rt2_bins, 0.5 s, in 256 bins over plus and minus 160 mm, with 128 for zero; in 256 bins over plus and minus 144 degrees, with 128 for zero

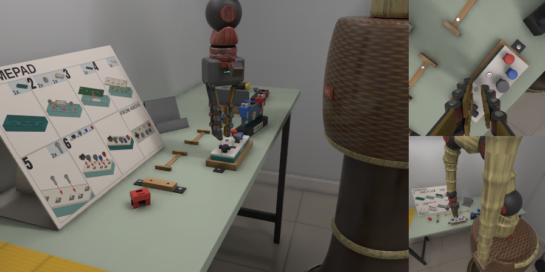R 490 68 73, -1 -1 -100, -95 -31 1, 14. Base. Camera 587 939 382, -6 -94 -35, -100 6 0

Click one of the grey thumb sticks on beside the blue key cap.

0 128 128 118 128 128 124 229 128 128 128
